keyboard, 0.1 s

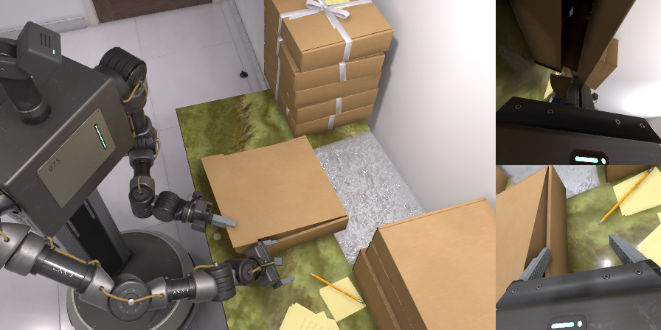R 75 1408 591, 61 67 43, 41 20 -89, 110. L -75 1355 690, 96 16 -23, 17 -98 6, 2. Camera 1491, -2 83 56, 100 2 0

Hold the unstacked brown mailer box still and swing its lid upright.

L> d2 r7 i1 x2
